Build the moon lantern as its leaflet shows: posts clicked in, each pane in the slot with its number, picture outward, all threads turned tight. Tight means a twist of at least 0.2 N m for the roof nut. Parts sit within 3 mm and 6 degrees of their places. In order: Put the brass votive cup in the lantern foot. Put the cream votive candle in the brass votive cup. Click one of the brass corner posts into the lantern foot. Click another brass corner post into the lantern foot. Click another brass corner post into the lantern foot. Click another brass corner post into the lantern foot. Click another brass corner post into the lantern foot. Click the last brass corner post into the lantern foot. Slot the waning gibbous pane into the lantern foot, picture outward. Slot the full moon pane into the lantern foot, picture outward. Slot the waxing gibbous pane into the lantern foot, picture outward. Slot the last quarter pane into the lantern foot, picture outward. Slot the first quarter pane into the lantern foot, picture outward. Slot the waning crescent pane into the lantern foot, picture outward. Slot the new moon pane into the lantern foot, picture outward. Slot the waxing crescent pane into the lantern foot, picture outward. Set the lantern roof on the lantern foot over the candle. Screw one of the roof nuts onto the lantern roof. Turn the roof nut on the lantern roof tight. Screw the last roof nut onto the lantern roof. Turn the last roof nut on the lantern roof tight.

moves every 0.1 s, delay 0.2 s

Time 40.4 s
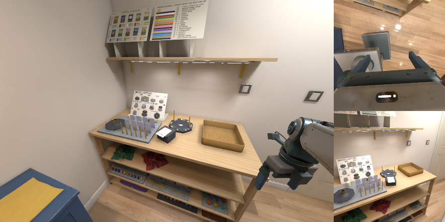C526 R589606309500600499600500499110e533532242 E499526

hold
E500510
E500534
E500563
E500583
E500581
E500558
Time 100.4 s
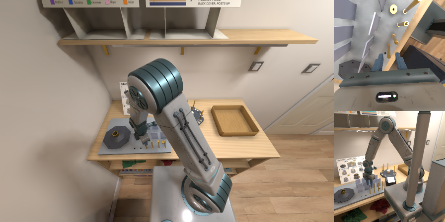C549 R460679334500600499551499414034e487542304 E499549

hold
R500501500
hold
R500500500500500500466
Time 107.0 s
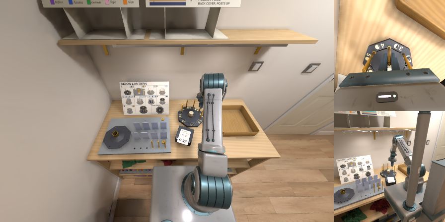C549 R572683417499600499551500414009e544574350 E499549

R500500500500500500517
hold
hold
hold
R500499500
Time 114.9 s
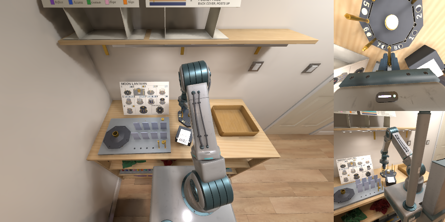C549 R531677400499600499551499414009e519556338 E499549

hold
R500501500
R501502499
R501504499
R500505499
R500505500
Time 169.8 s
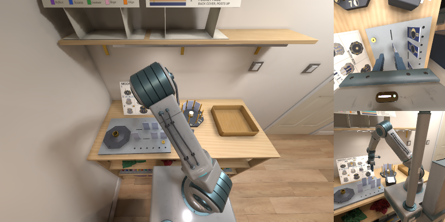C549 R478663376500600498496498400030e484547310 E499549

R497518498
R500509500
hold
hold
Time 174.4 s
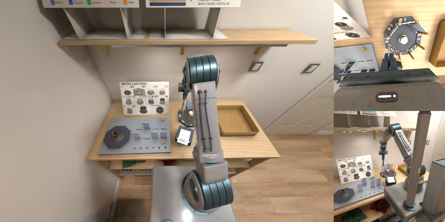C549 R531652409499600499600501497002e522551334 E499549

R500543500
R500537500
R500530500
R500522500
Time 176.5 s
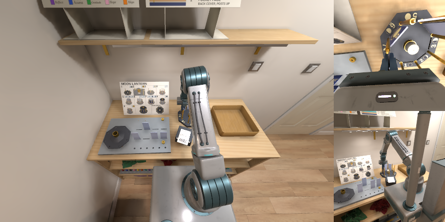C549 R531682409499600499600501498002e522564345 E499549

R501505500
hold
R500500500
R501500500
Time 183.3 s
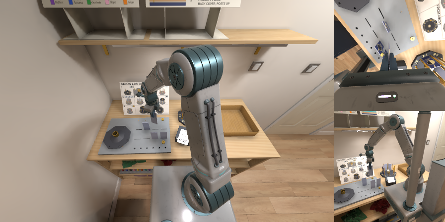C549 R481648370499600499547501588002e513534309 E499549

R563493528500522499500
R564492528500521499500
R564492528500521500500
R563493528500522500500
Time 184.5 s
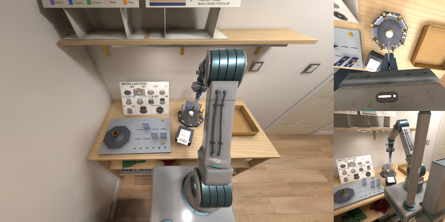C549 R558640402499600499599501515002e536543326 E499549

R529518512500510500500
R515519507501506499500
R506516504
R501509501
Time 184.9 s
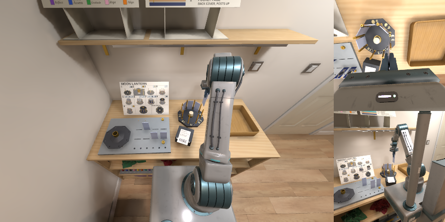C549 R572646408499600500600501498002e541551333 E499549

R500503500500500500500
hold
hold
hold
R499508501
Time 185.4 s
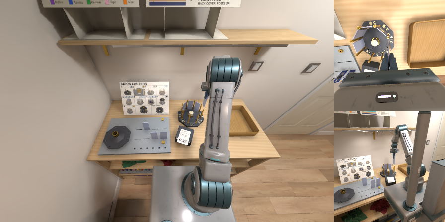C549 R572648408499600500600501498002e542552334 E499549

R499517502
R499531501
R500541501
R500545500
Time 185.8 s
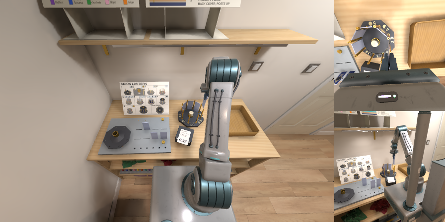C549 R572654409499600500600501498002e542554337 E499549

R500543500
R499537499
R500530499
R500522500
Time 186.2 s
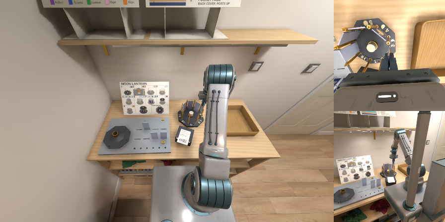C549 R571672408499600500600501498002e543562342 E499549

R500515500
R500507500
hold
hold
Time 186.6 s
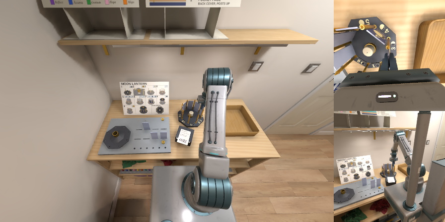C549 R571679408499600500600501498002e544565345 E499549

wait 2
R499500500
R499501500
R499503500
R500505500
R500505500
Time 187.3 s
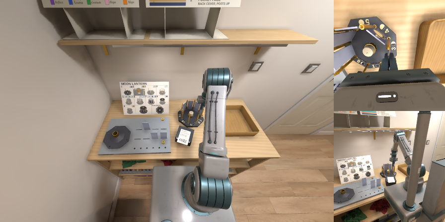C549 R571679408499600500600501498002e544565345 E499549

R500505500
R500505500
R501506500
R501506500
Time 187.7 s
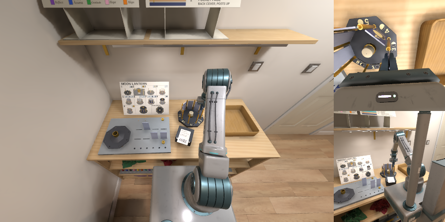C549 R571681408499600500600501498002e544567346 E499549

R501505500
R501505500
R501505500
hold
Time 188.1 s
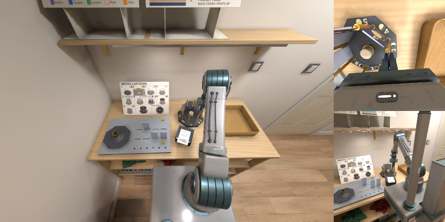C549 R571684408499600500600501498002e545568346 E499549

hold
hold
R500500500500500500510
R500500500500500500508
hold
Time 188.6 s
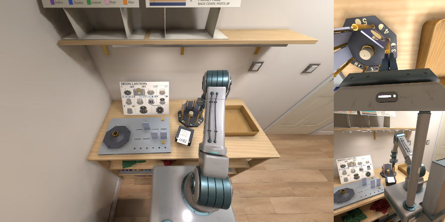C549 R572684408499600500600501498012e545568347 E499549

hold
R500498500e495500501
R500494500e495497499
R499487500
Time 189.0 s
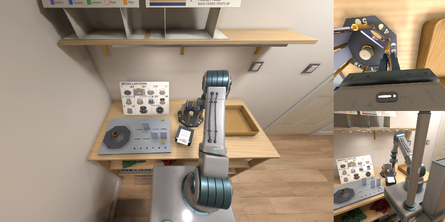C549 R572684408499600500600501498010e545568347 E499549

R500478499
R499466498500501500514
R496454496500502500500
R485453489500508500500
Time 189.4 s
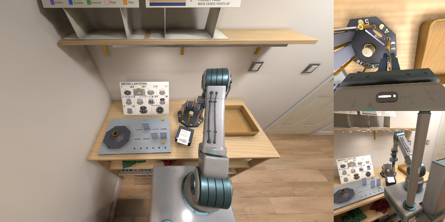C549 R571676408499600500600501498012e543564344 E499549

R468463478500517500500
R454479469500525500506
R448491464500528500500
R448498463499529500500
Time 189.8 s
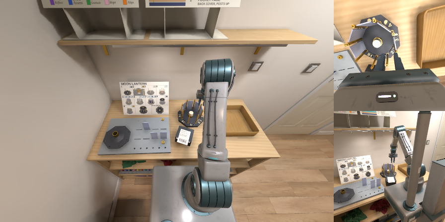C549 R560661401499600500597501477030e534550334 E499549

R448501463499530501500
R447501463500530501500
R447500463500529500500
R447500463499529500500
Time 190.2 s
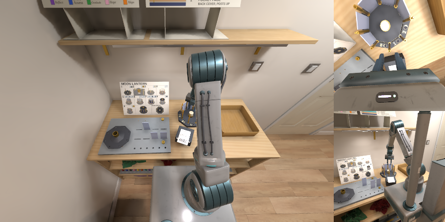C549 R538660386499600500579501439030e520542323 E499549

R446500463499530501500
R447500462499530501500
R447500462499529501500e470493469
R448502463499528500500e471495471
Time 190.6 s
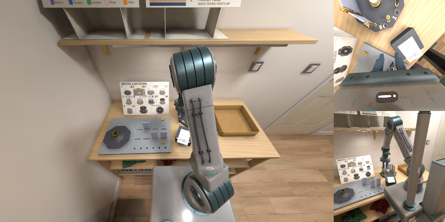C549 R516660371500600500547500412030e507536311 E499549

R450505466499527500500e474497474
R458511471500524501500e477501482
R468520478500518501500e479507493
R479524486500511500500
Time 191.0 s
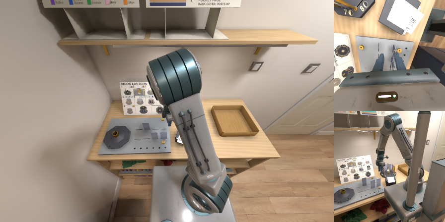C549 R496662357500600499512499401030e496536301 E499549

R490523493499505500500
R497516498
R500508500
hold
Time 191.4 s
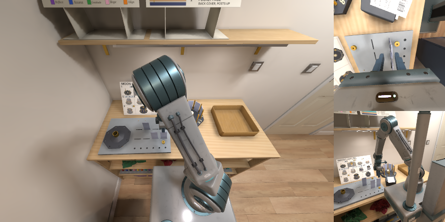C549 R491671353500600499501499400030e490539303 E499549

hold
hold
R502510499500501500500
R503520497500501499500
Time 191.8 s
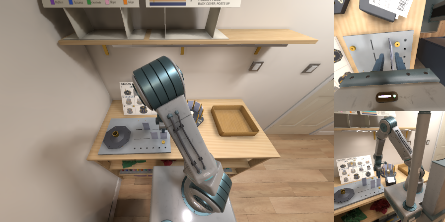C549 R491671353500600499501499400030e490540304 E499549

R502526498
R500525500
R501521500
R501516500
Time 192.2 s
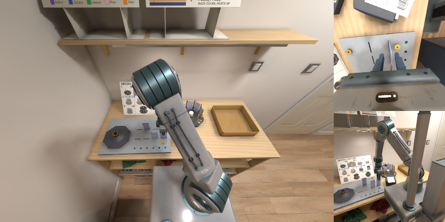C549 R491680353501600499500499400030e488544310 E499549

R500508500
hold
hold
R500500500500500500470
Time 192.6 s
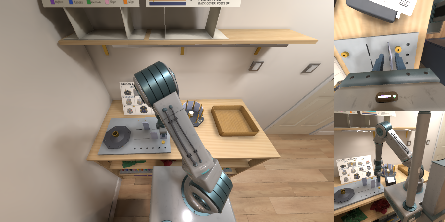C549 R491685352501600499500499400030e488547313 E499549

hold
hold
hold
hold
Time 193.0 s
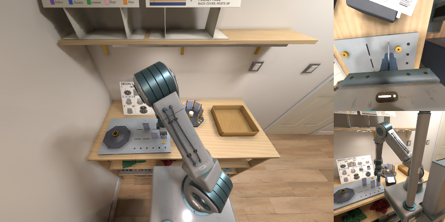C549 R491685353501600499500499400002e488547313 E499549

hold
R500486499
R501470500500499500500
R505453503500493500500
R511446508500485500500
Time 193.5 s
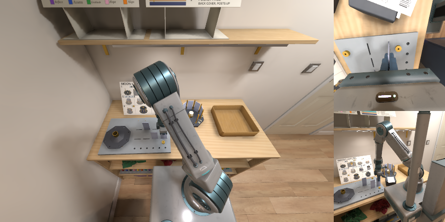C549 R491679353500600499501499400002e489544309 E499549

R518449516500475500500
R524459522500467499500
R527470525500462499500
R527477526500461499500
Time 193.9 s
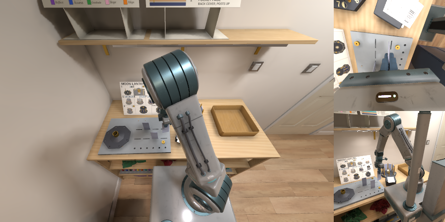C549 R498659358500600500533499406002e499534301 E499549

R527482525500461500500
R527485525500461500500
R527488525501461500500
R526489525501461499500
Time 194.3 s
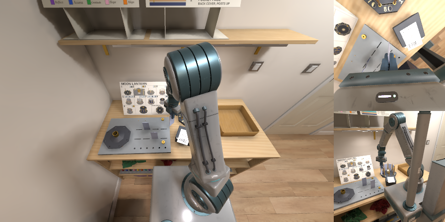C549 R509651369500600500578500437002e509532304 E499549

R526489525500461499500
R526489525500461500500
R527489525500461500500
R527489524500461500500
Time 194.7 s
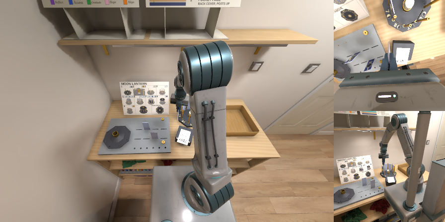C549 R520647379500600500599500488002e517533309 E499549

R526489524500461500500
R525492524500461500500
R524498523500464500500e513509517
R522506520500468500500e511511519
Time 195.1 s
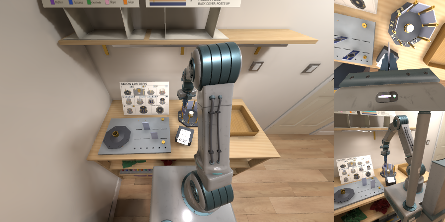C549 R530642389499600500591501542002e524536315 E499549

R514512513500479500500
R507513506501489500500
R502508502
hold
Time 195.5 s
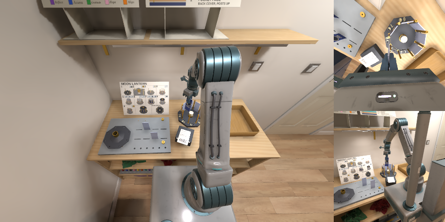C549 R537646394499600500573501569002e528539321 E499549

R500500500
hold
R500501499
R499510499499500500500
R499521499
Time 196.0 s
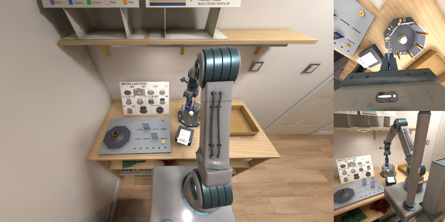C549 R537647394499600500572501569002e528540321 E499549

R499534500
R500543500
R500545500
R500542500
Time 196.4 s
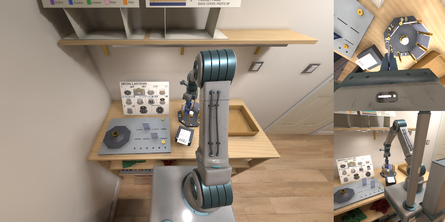C549 R537657394499600499572502569002e528544328 E499549

R500534500
R500528500
R500520500
R500514500
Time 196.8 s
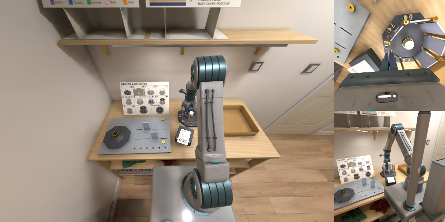C549 R536673394498600499572502569002e528551335 E499549

R500507500
hold
hold
hold
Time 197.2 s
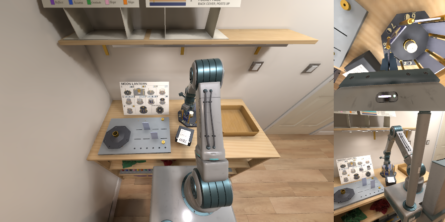C549 R536679394498600499572502569002e529553337 E499549

hold
R501499500
R501501500
R501503500
R500505500
R500505500
R499505500
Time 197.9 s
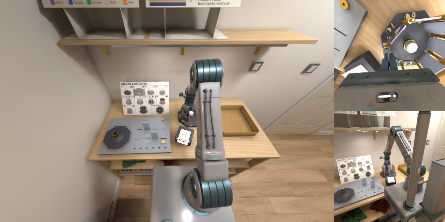C549 R537679394498600499572502569002e529554337 E499549

R499505500
R499505500
R499506499
R499506498
